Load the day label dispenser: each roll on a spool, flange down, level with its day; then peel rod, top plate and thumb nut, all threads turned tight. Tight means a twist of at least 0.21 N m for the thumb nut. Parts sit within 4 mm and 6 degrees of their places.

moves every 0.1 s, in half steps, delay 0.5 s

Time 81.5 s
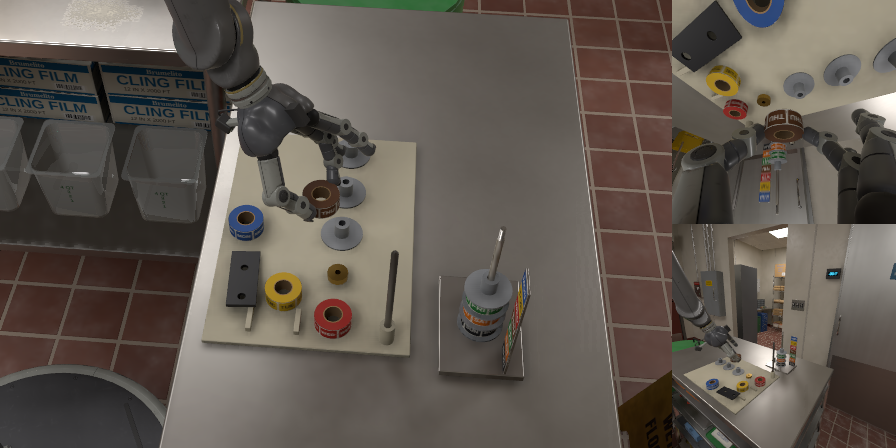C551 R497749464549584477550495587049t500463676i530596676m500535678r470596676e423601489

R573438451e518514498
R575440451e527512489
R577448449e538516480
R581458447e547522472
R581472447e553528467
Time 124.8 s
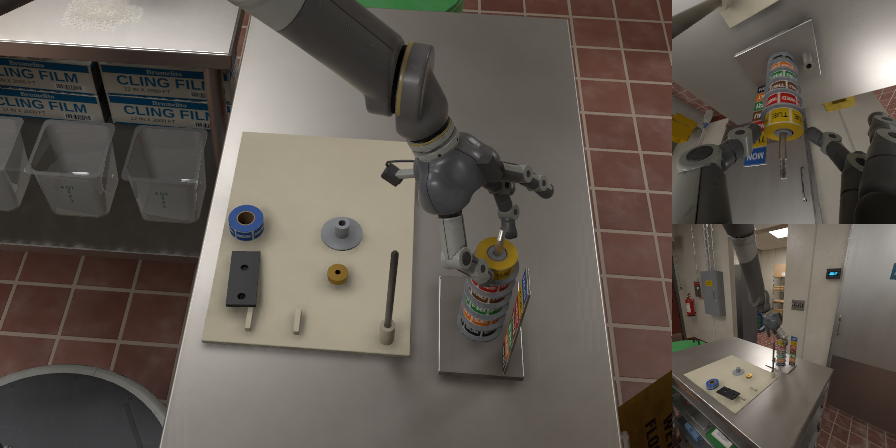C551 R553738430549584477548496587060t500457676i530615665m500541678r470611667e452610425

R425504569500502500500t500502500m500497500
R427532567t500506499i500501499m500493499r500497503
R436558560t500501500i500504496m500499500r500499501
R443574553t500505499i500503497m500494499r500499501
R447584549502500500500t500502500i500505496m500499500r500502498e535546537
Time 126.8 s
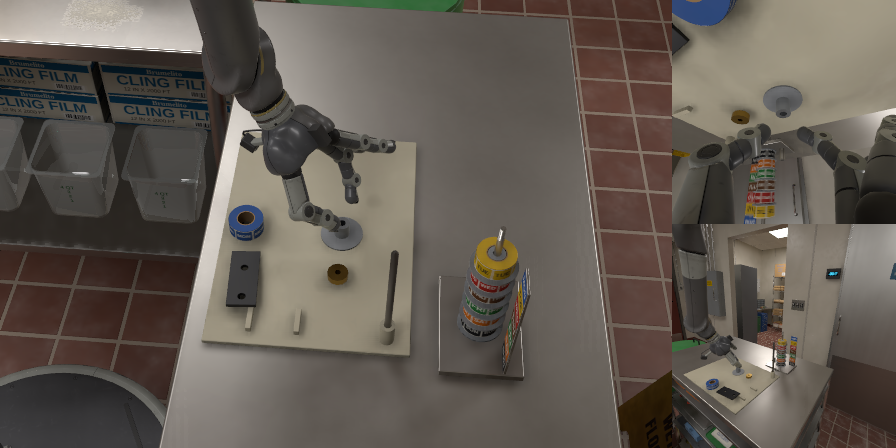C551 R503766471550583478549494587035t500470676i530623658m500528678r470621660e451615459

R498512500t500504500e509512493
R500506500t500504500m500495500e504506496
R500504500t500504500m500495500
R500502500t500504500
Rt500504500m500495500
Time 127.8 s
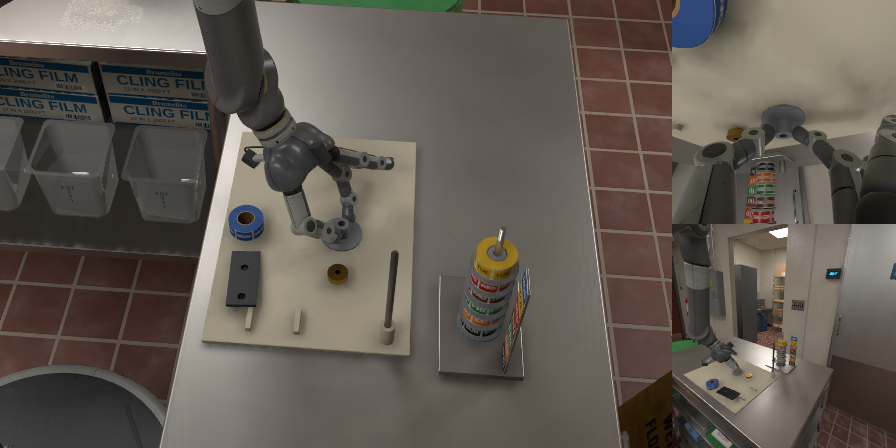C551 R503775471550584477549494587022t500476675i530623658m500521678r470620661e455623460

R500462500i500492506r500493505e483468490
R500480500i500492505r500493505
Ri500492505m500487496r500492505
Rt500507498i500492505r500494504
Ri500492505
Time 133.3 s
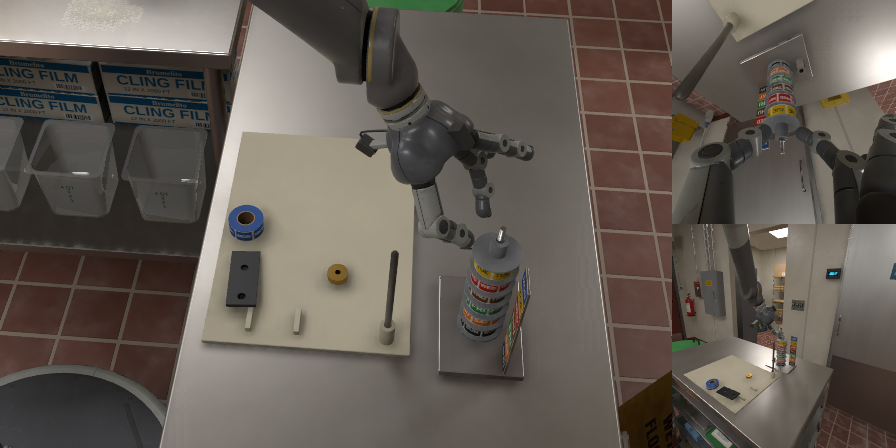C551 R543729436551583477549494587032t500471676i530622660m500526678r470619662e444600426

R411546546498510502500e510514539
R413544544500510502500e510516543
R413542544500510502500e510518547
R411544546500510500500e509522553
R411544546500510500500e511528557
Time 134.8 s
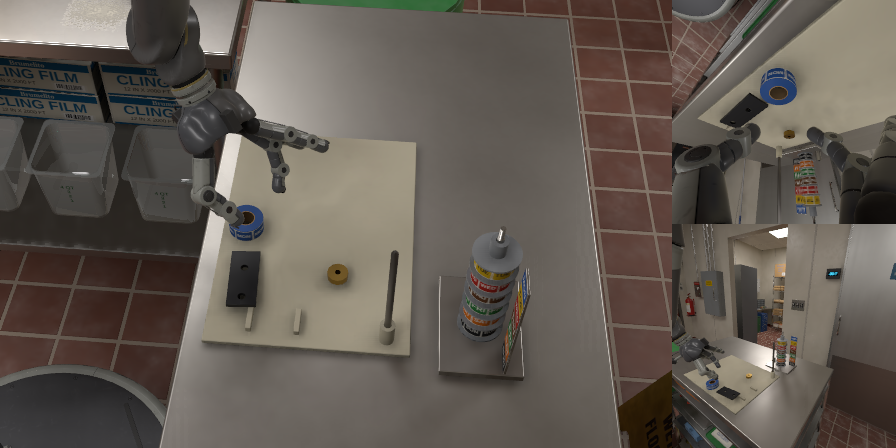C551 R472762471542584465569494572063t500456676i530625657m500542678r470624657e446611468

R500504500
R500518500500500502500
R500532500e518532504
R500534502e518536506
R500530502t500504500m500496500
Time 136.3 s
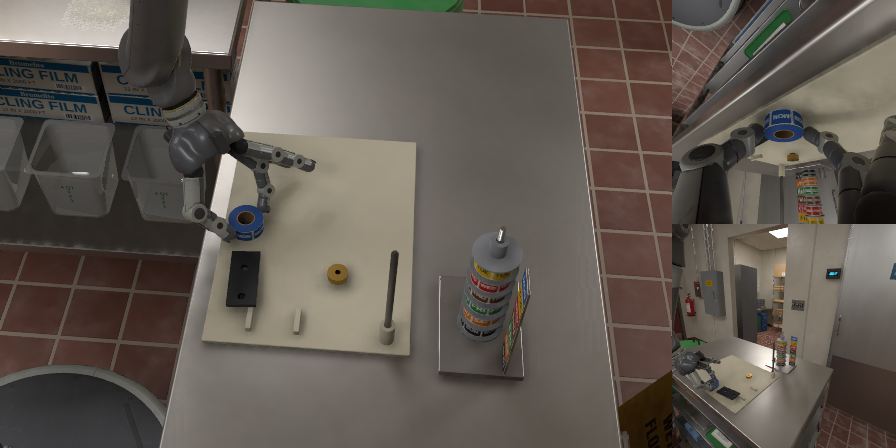C551 R466776474542584465570495571052t500461676i530625657m500536678r470624657e450623474

R500448498t500510498i500492506m500487497r500492506e480454478
R500464498i500492506r500492506
R502482500i500492505r500492505
Ri500492505r500492505
Ri500492505r500492505
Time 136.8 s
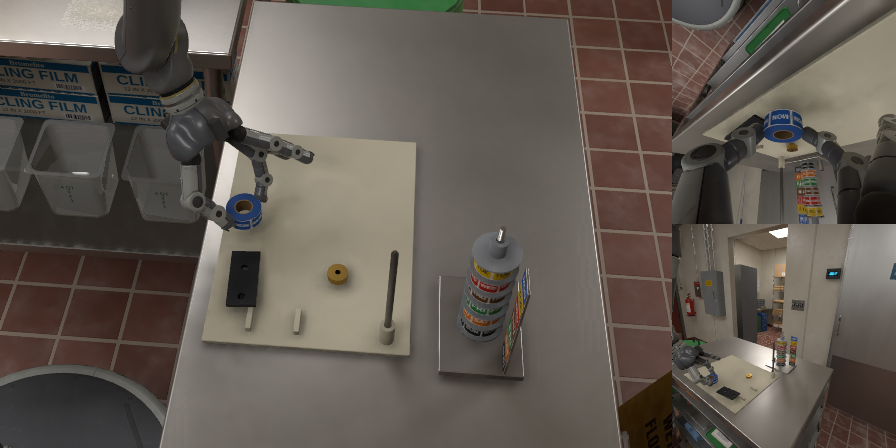C551 R466767474542584465570495572048t500462676i530620661m500533678r470619662e447616472

Ri500492505r500492505
R504498496i500492505r500492505
R525482486
R551466473
R570454462
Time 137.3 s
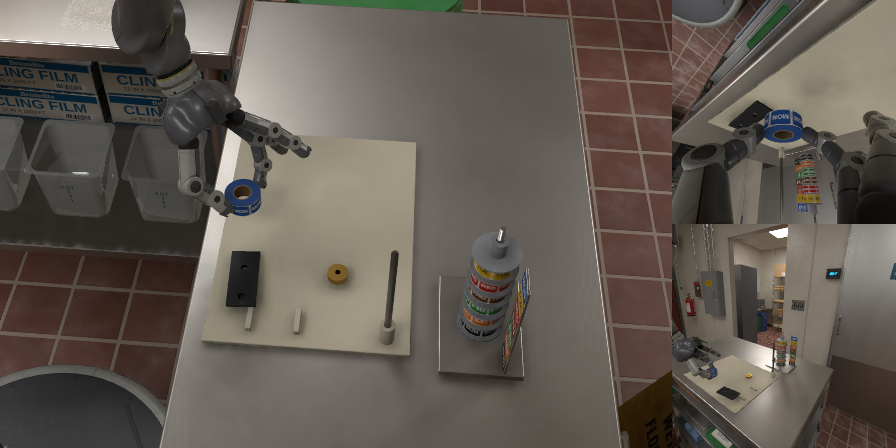C551 R466760474542584465570495571047t500463676i530608669m500533678r470608669e444608469

R578448457
R582446458e488464437
R582446458e490470439
R585444456
R585444456500500500500
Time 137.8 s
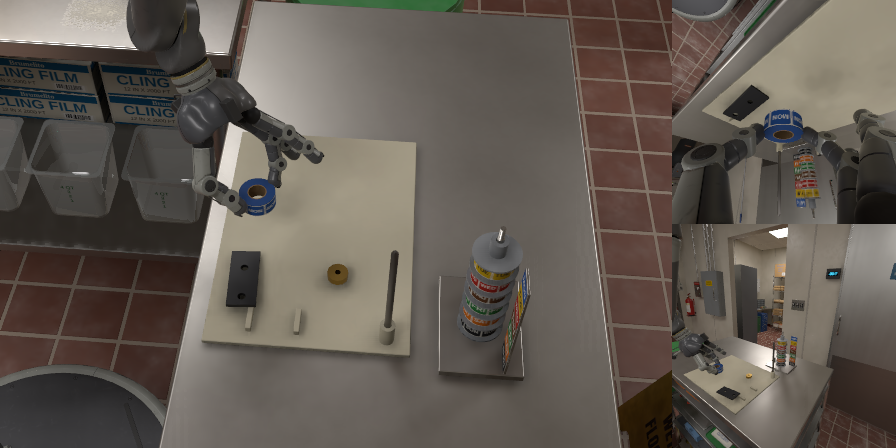C551 R474756470542584465570495572047t500463676i530599675m500533678r470598675e443605464

R583444456
R583444456
R585444456
R585446456
R582448458
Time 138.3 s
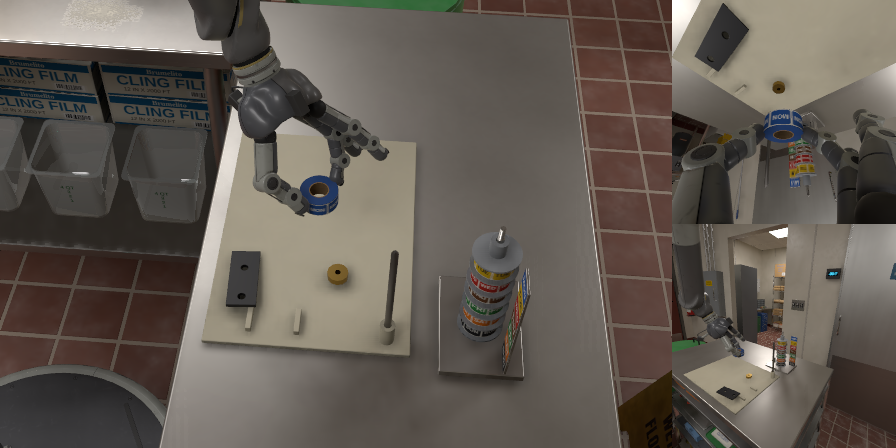C551 R497740458541584465570495572047t500463676i530598675m500533678r470598676e440595448

R582448458498500500500
R587454454
R591462452
R589472452
R583484456
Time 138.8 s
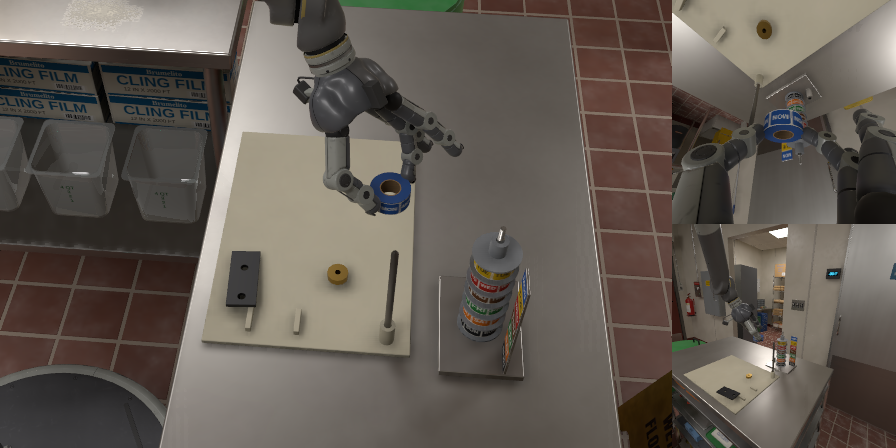C551 R521725446541584465570496571047t500463676i530598675m500533678r470598676e438592437

R563500468
R542512480
R521524490
R504530498496500496500
R495532506491500489500
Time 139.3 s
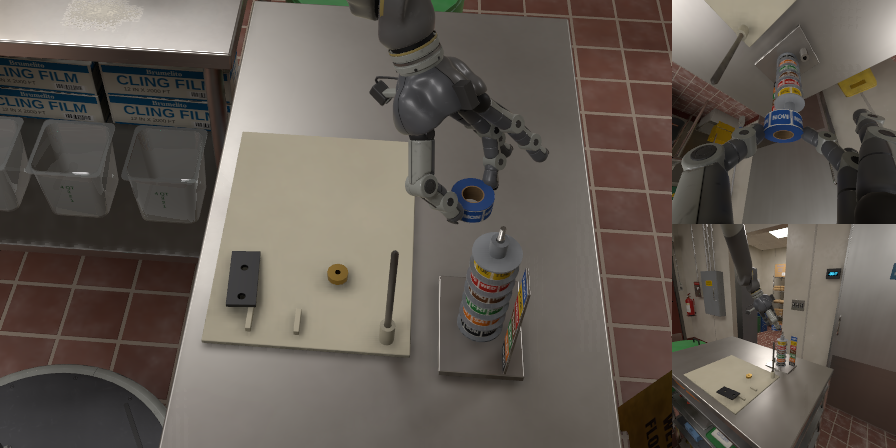C551 R543715435540584464570497571047t500463676i530598675m500533678r470598676e443598428

R491530509485500485500
R491520509485500487500
R495512506489500489500
R498508500
hold
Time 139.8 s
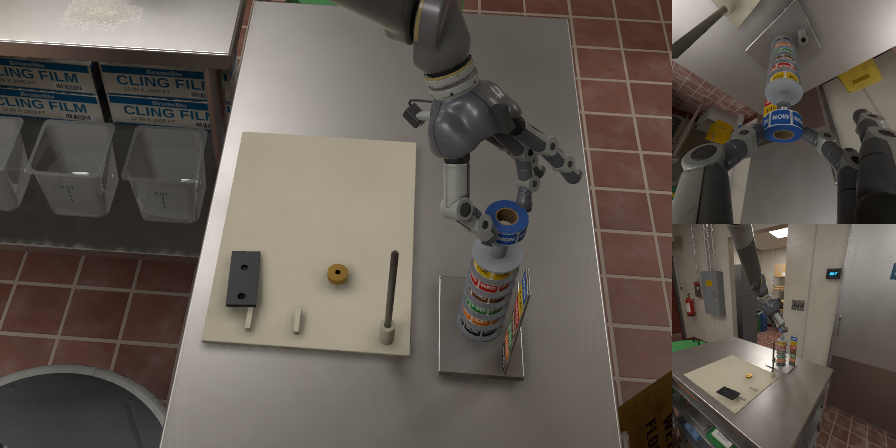C551 R554719430541584463570497571047t500463676i530598675m500533678r470598676e449606426

hold
hold
R500500502500498500500
R498504502500498502500
R498506502
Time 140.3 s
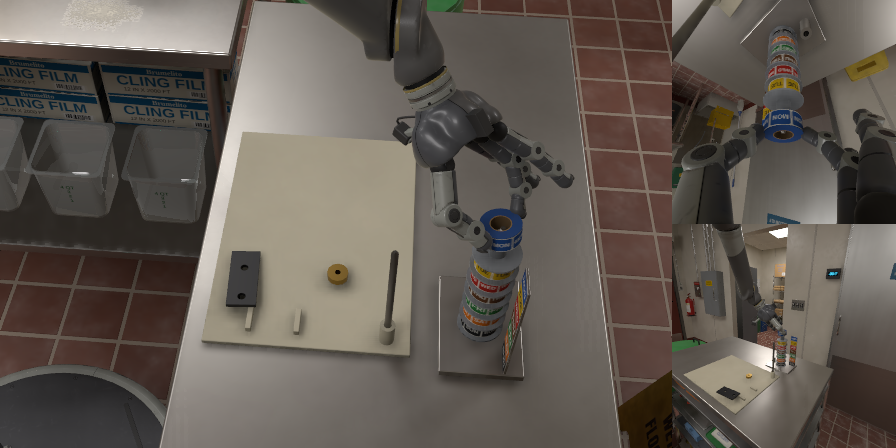C551 R553724431549575455570496571047t500463676i530598675m500533678r470598676e450607435

hold
R502504500
R502504496502500502500
R503504494506500505500
R505504494509500509500
R504506496511500511500
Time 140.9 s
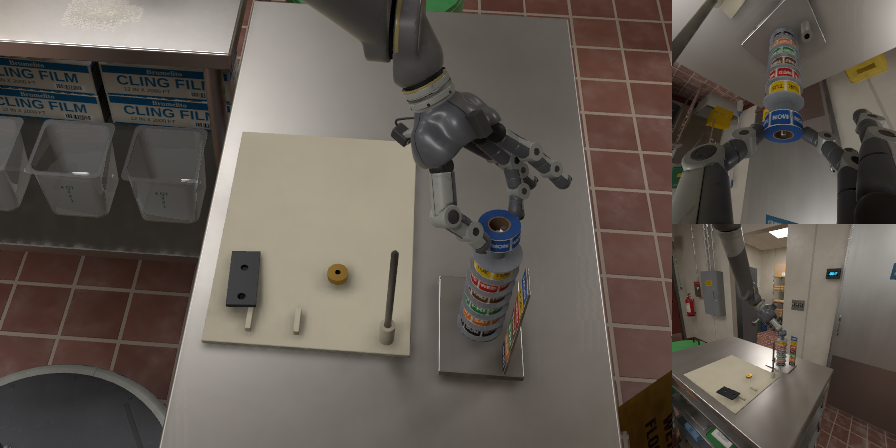C551 R552725431549575456569497572047t500463676i530598675m500533678r470598676e450607435

R502508498511500511500
R502508500509500509500
R500508498508500505500
R500510500
R500512500
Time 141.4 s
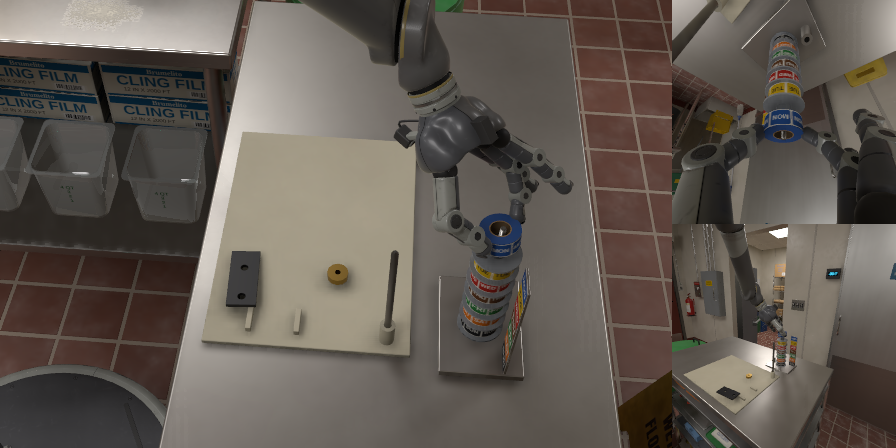C551 R553726431546579459569497572047t500463676i530598675m500533678r470598676e451608432

R500510500
R500510500
R500508500500500502500t500505499m500493499
R500502500t500501500m500499500
Rt500498500m500501500
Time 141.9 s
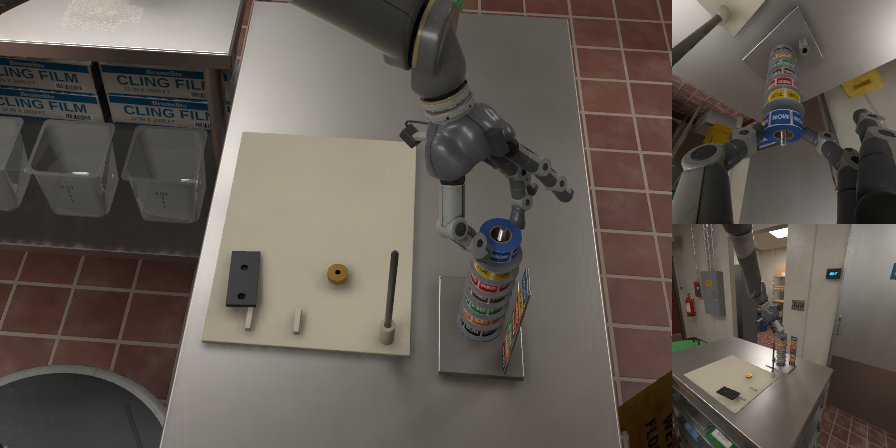C551 R554729430541584464570497572047t500463676i530598675m500533678r470598676e452611426

Rt500497500m500502500
Rt500496500m500503500
R500498500t500495500i500507496m500506500r500508496
Ri500515491m500505500r500514491
Rt500498500i500520487r500518488
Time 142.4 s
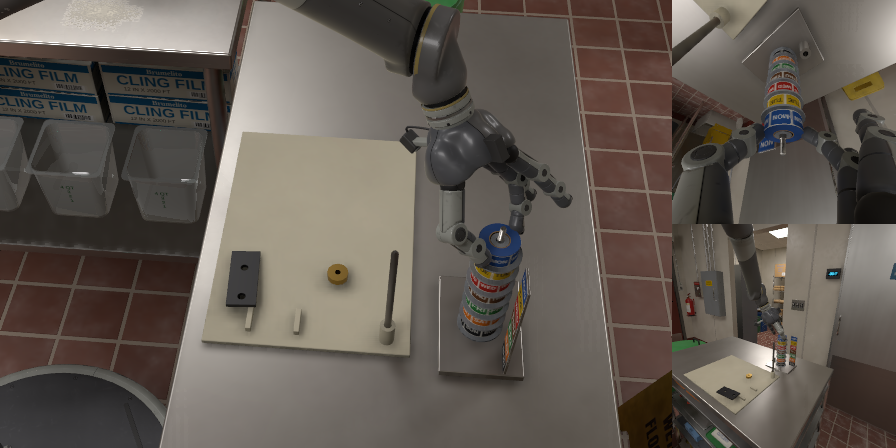C551 R554731430540585464570497572049t500463676i530598675m500534678r470598676e453612427

R487494511i500518487
R469484533r500513490
R451478548500502500500i500507494r500509493
R443474553500508500500r500507494
R449476545502518498500t500508500i500503497m500491500
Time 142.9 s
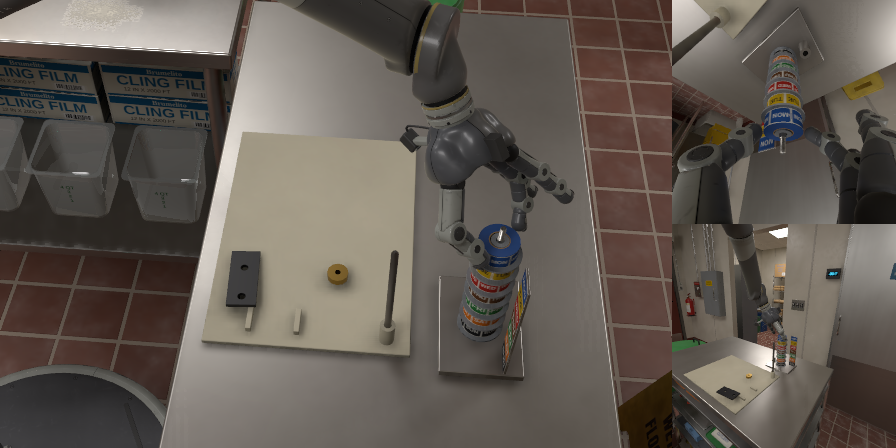C551 R554731430540584464570497572059t500458676i530604672m500540678r470605672e453612427

R463478531504528498500t500512500m500488500
R472478521504534500500t500512500i500501499m500488500
R474476518504536500500t500512500m500487500
R472476515504538500500t500502499m500497499
R475476514504538500500t500505499i500497503m500493498r500497503
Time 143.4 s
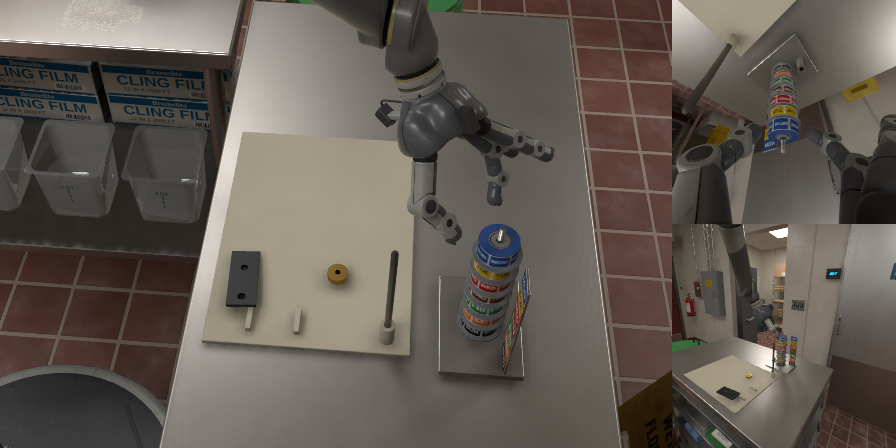C551 R544727439540584464571497570061t500457676i530623658m500541678r470623659e449605431

R479480510504536500500t500505500i500500501m500496500r500500499
R481486506504536498500t500504501
R484490504504536498500t500504501i500501499r500501499
R486492503504536500500t500502499m500497499
R488498499504536500500t500502500m500500499r500503497
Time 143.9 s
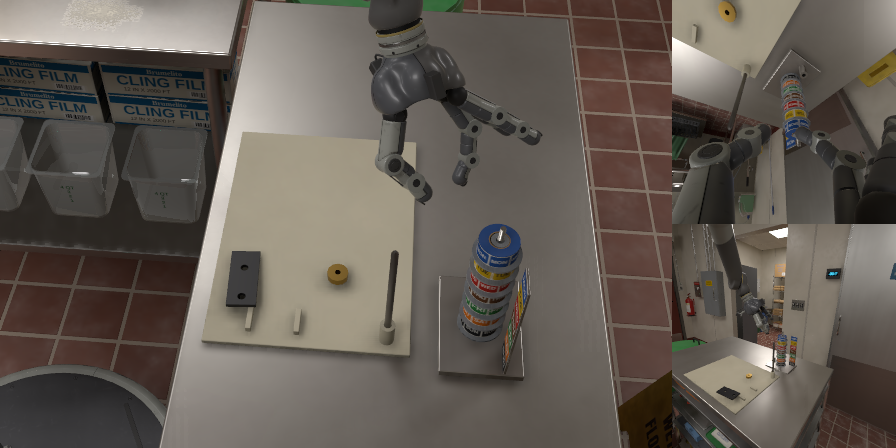C551 R534720446529585457589493544031t500471676i530625657m500525678r470625657e446601439

R492502495504536498500i500502498m500501500r500504496e513518495
R495504493504536498500e518524478
R497506492504536498500m500501501e523528468
R497512488506536501500e525532466
R499514486506534501500e524536464
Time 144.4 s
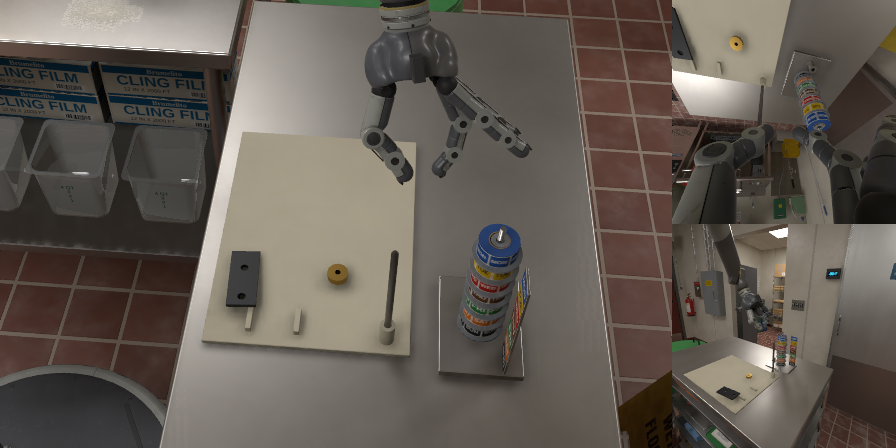C551 R529716447514587453599490510023t500475676i530623658m500521678r470622660e446601443

R501516486504534498500e524540464
R504518482504536498500e524542464
R506522480504536498500e524544462
R508526479504534498500e522548462
R508530477504534498500e522552462
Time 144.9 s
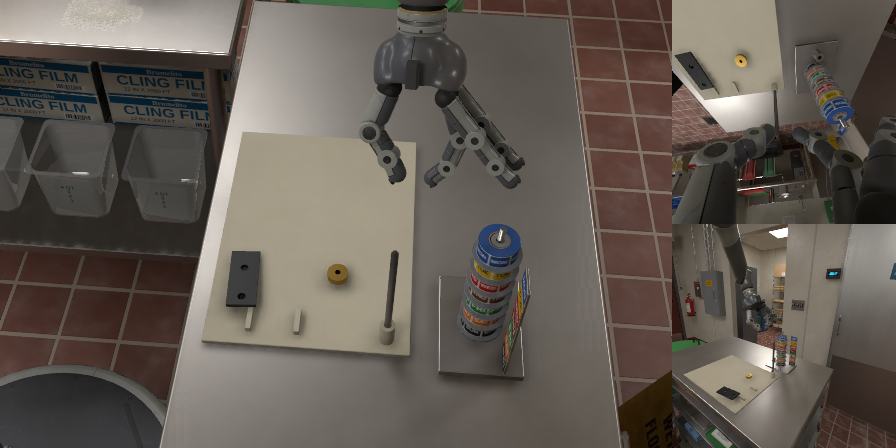C551 R527718445498589455596489475023t500476676i530623659m500522678r470621660e451608437

R510530475504536498500e520556460
R511532473504536498500e516556461
R511534473504534498500e514556463
R510534475504534498500e511558465
R508534477504536498500e507558465
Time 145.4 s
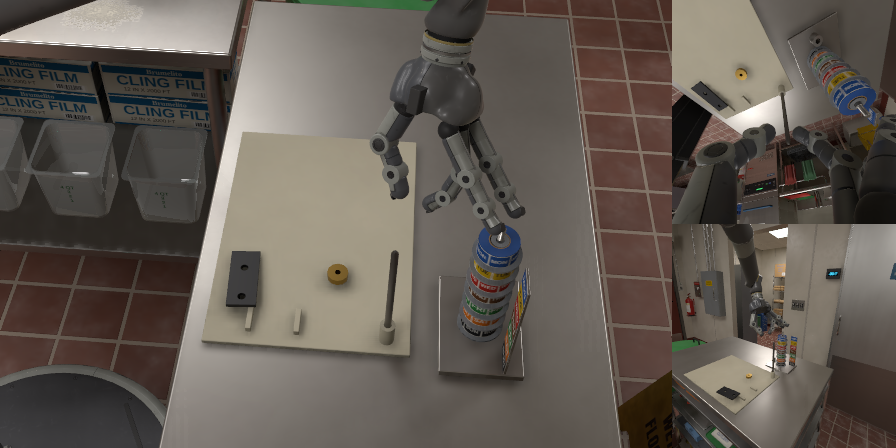C551 R528722441486591461584489446023t500476676i530623659m500522678r470621660e457620427

R504538476504530498500e505554464
R502544476504520498500e500552462
R498544478502512498500e499544468
R496538484e500530480
R497524494
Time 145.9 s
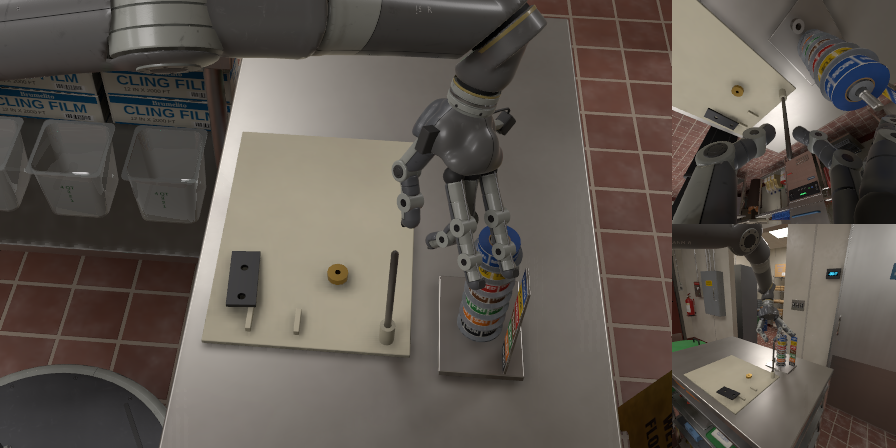C551 R531732434475593472557491419023t500476676i530623659m500522678r470621660e462636417

R496510498r500505496
hold
Rr500503497
hold
R492502497
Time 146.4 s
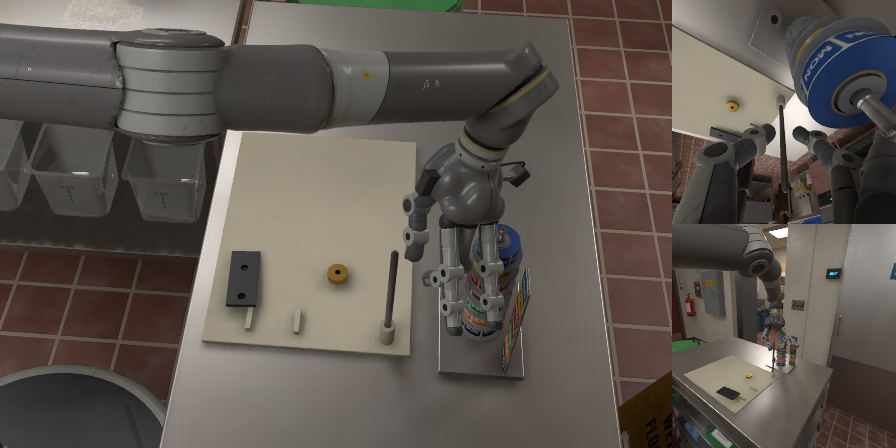C551 R531743428471594480541493409023t500476676i530623659m500522678r470621660e463649408

R479504492
R467504487
R463504484
R469504487
R477502492500502500500
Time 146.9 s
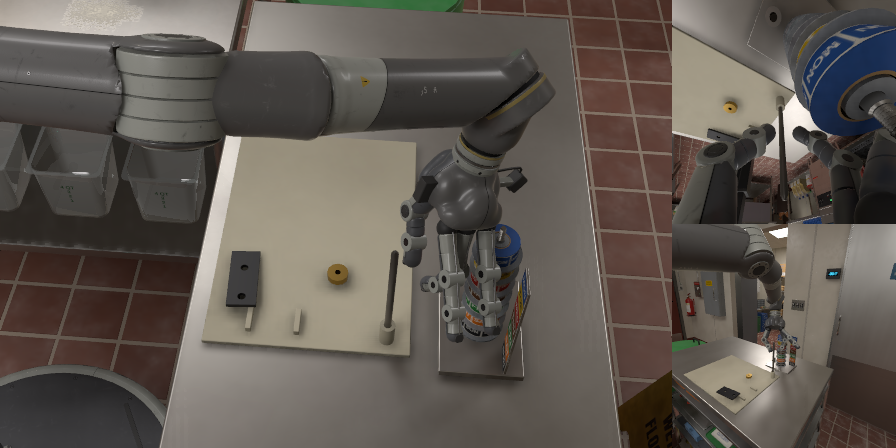C551 R531745428472594480542493409023t500476676i530623659m500522678r470625657e463649408

R486502495
hold
hold
R500500500
Rt500505500i500502498m500495500
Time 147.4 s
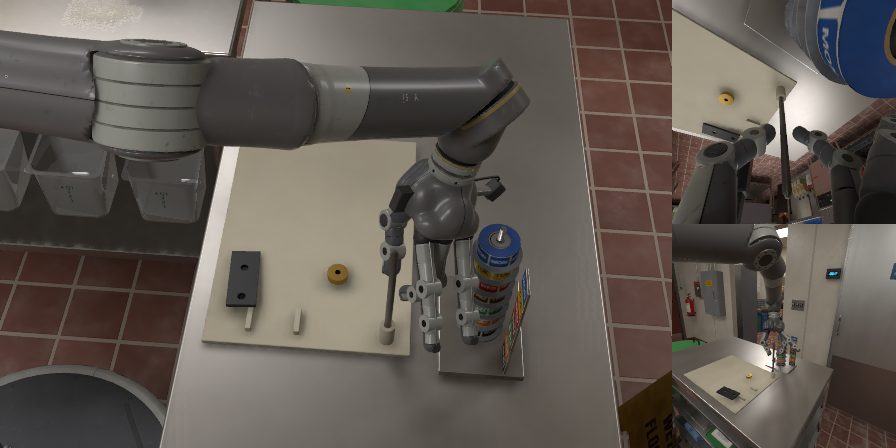C551 R523746424472594480542493409023t500476676i530623659m500522678r470625657e459644400

hold
Rt500505500m500495500
Rt500505500m500494500
Rt500505500m500495500
Rt500505500m500494500
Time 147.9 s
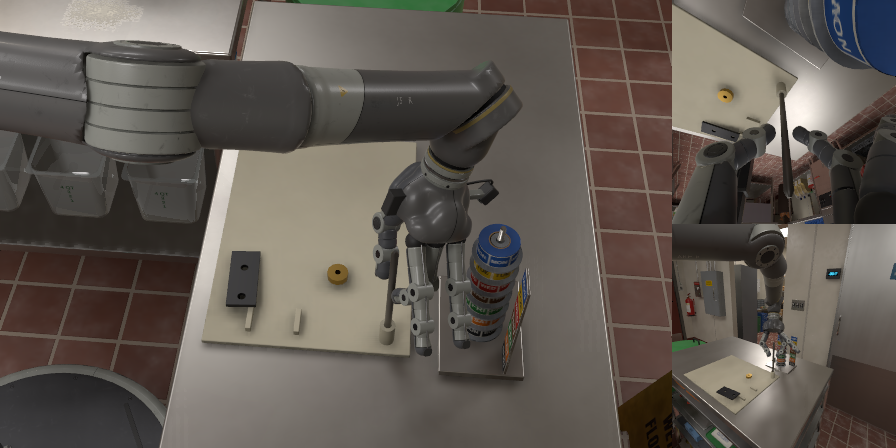C551 R521746424472594480541493409023t500476676i530623659m500522678r470625657e458643398

Rt500501500m500499500
Rt500503498i500502498m500494497r500498502
Rt500505497i500499501m500490495r500493506
Rt500508496i500494505m500487494
R500488500i500492506m500489495r500492506
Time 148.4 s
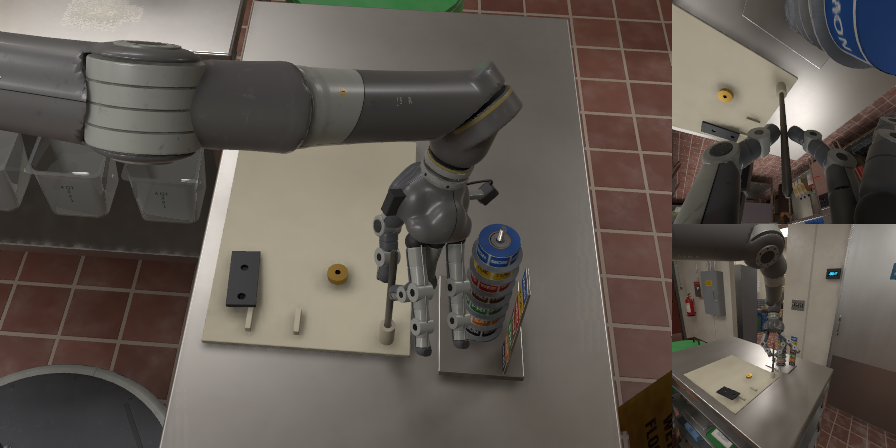C551 R521746424472594480541493409009t500483676i530622660m500515678r470625657e458643398

R500468500i500491507r500492506
R500452500i500493505r500492506
R498440500i500492505r500492505
R500442500i500496503r500492505
R500458500i500495503r500492505
R500478502i500496503r500492505
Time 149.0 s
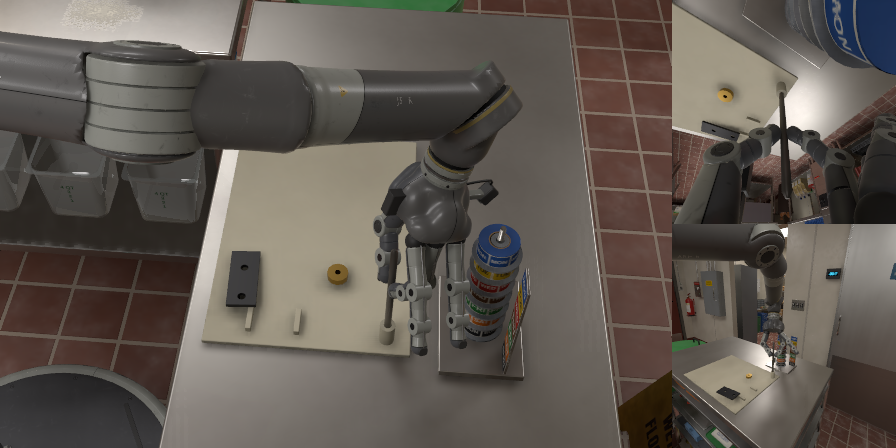C551 R521746424472594480541493409005t500484675i530617664m500513678r470618662e458643398

R500490500i500498501r500492505
hold
Ri500502498r500496502
hold
R502492500500494500500
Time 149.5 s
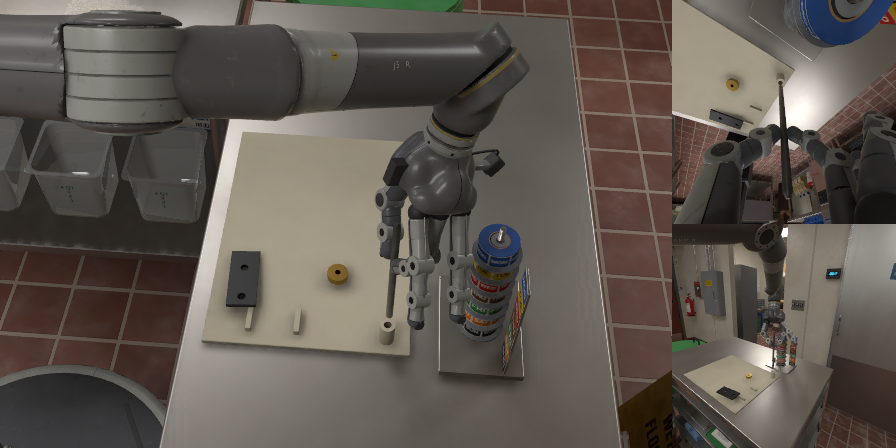C551 R521732423472594480541493409005t500485675i530608670m500513678r470606670e456634398

R506478497500484500500i500506496r500498500
R513462495500472500500
R518452498500460500500r500498501e496488500
R523452508500454500500e500492504
R528458519500450500500
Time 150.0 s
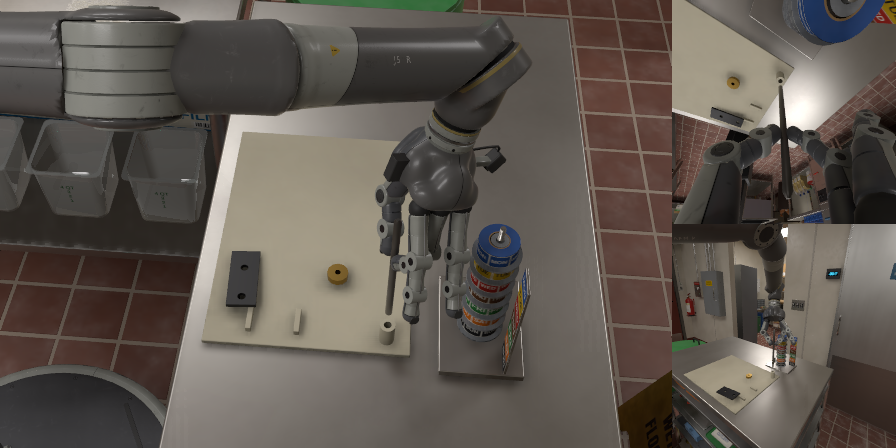C551 R521731423472594480541493409005t500485675i530602674m500513678r470598675e456634398

R531468529498450500500
R534476539498450500500
R538486548500448500500
R541494556500448500500
R541502558500450500500e519530528
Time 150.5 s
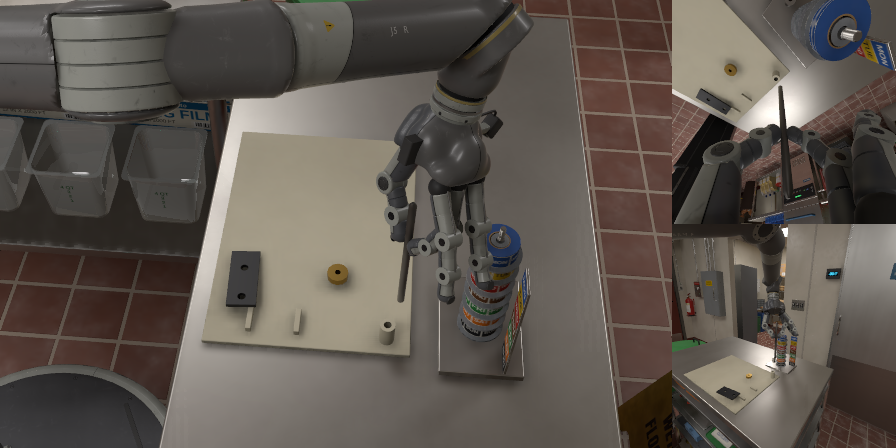C551 R525721423479594473566493426005t500485675i530602674m500513678r470595676e455631399

R543506554500450500500e518534524
R550514543500456498500e518536526
R561522530500470498500e520546538
R561538514500484498500
R553554497
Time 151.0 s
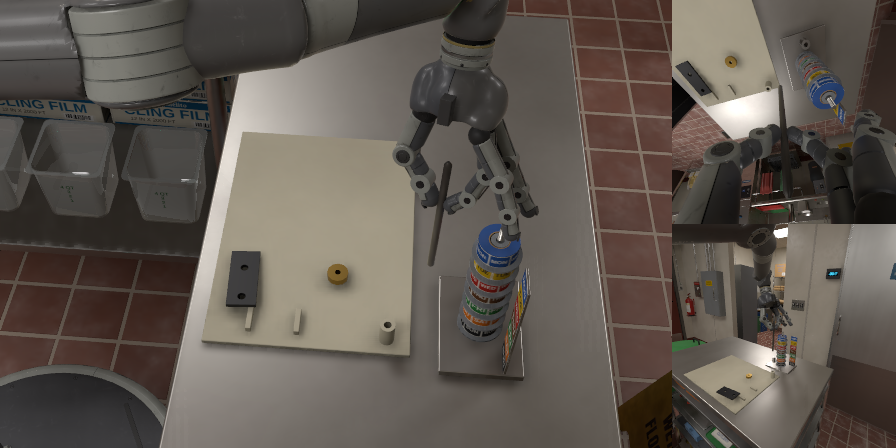C551 R536715435494594466594494467005t500485675i530602674m500513678r470595677e458633406

R533556489
R515552491
R504542496
R500532500
R500516500
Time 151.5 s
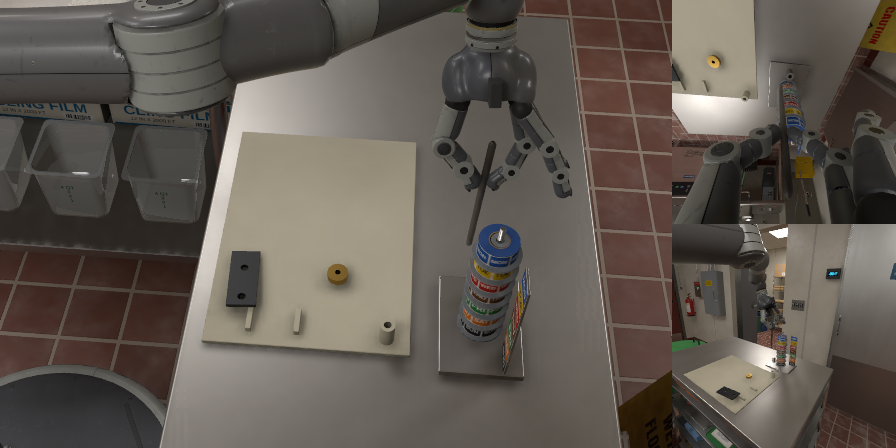C551 R551720445505594466600494500005t500485675i530602674m500513678r470595677e464645416

R498506498
hold
hold
hold
R500502502
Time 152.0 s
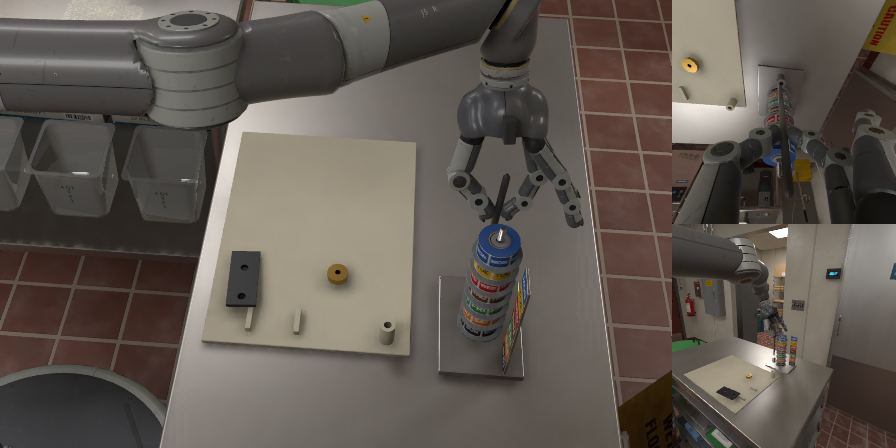C551 R556733444506594466600494501005t500485675i530602674m500513678r470595677e466654420

R502504502
R502508502500498500500
R502510502
R500510500
R500508500
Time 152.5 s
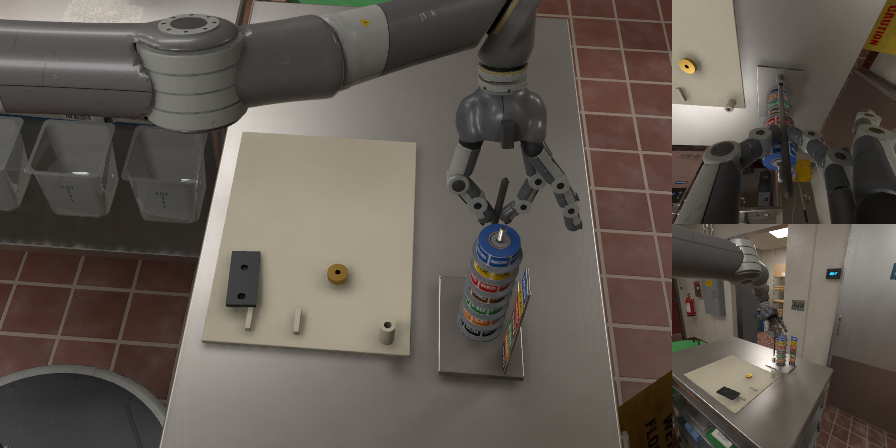C551 R555734444507594466600493501005t500485675i530602674m500513678r470595677e466654419

R500508500
R500508500
R500510500
R498510500
R498510500
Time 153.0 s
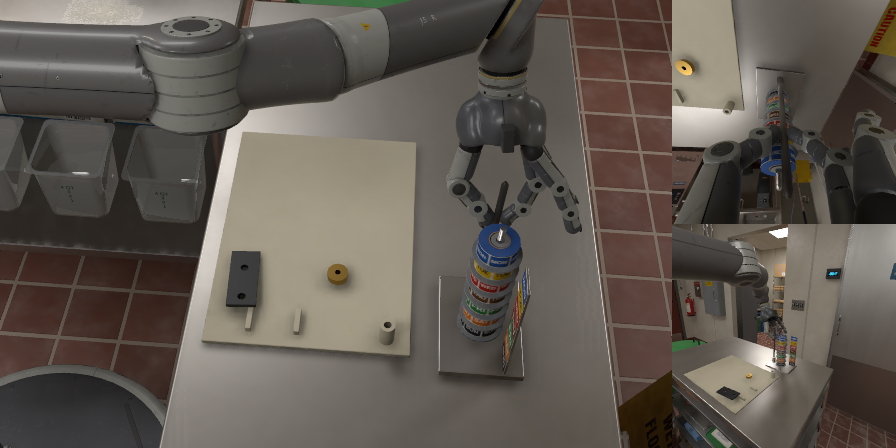C551 R556737444507594466600493501005t500485675i530602674m500513678r470595677e466656420

R498510500
R500510500
R500510500
R498508500
R498508500
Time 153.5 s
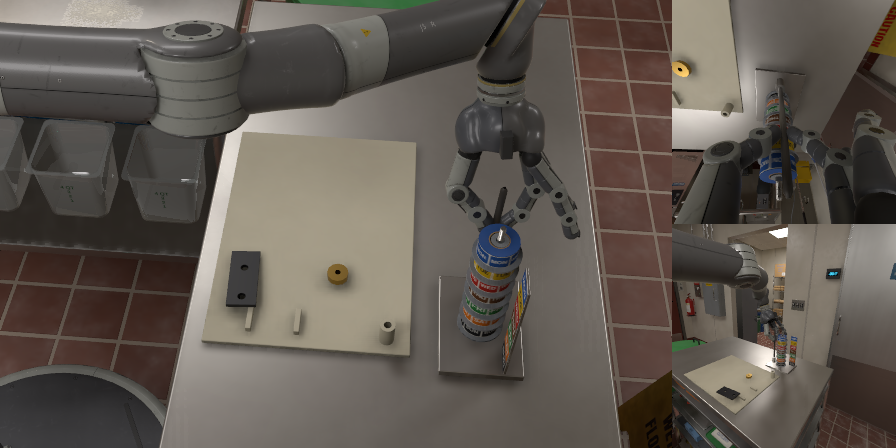C551 R556740444507594466600493501005t500485675i530602674m500513678r470595677e466657420

R500510500
R500510500
R500506500
hold
hold
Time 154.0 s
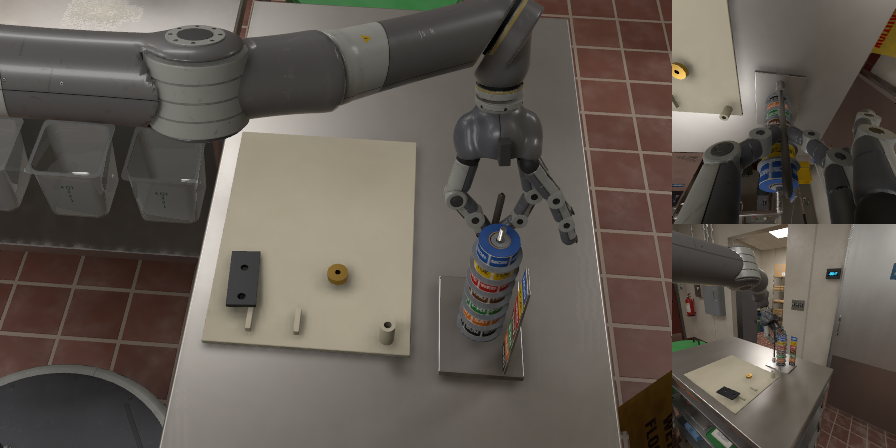C551 R556743444507594466600493501005t500485675i530602674m500513678r470595677e466658420

hold
R500500500t500503500i500503498m500493498r500501499
Rt500486506i500509494m500513505r500509495
Rt500458510i500516489m500541508r500517491
Rt500439505m500560505r500517490
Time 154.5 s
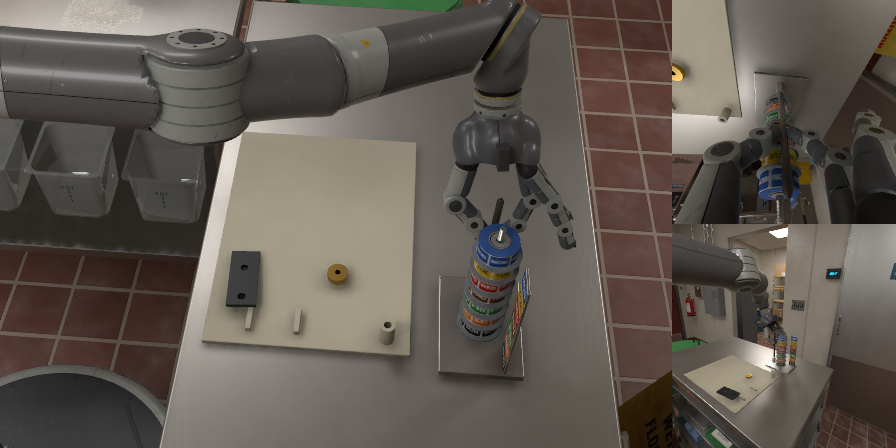C551 R556745444507594466600493501005t500485675i530602674m500513678r470595677e466660421

Rt500437496i500518486m500557499r500519487
Rt500459493i500510491m500543492r500514489
Rt500476493i500505495m500524493r500512491
Rt500487495i500503497
Rt500491496
hold
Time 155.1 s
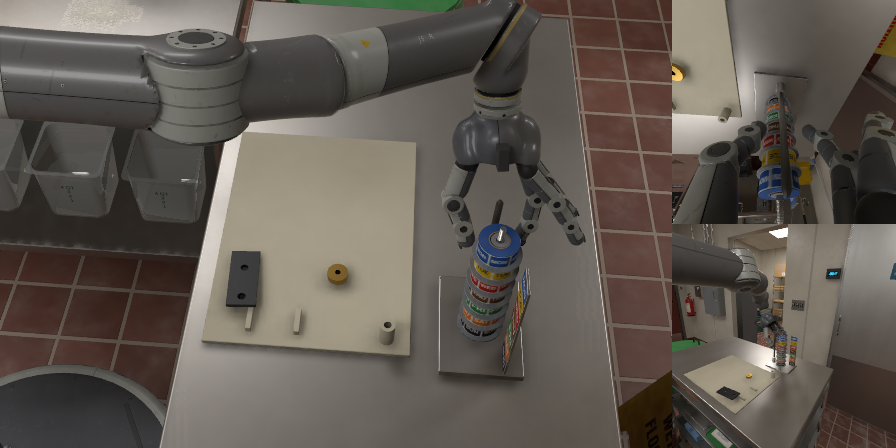C551 R556745444507594466600493501071t500453685i530614666m500547686r470609669e466660421

R498494516t500498499
R500484546
R494470564500508498500e504494539
R480458564502520496500
R464444545509534495500t500509500m500492500
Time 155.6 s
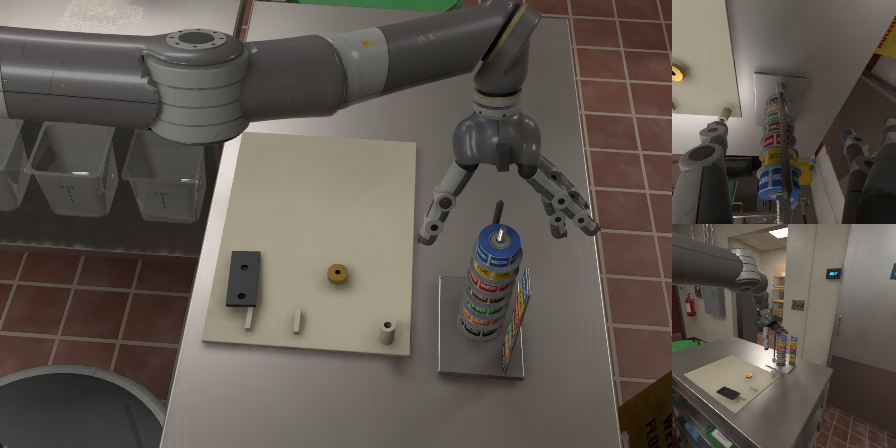C551 R556745444507594466600493501153t500410678i530623658m500590679r470625657e466660421

R448428515511550493500t500512500m500488500
R440418496513560493500t500511499
R437416490515562493500t500509499m500490499
R435416488515562495500t500508499m500490499
R433416488515562495500t500507500m500489500
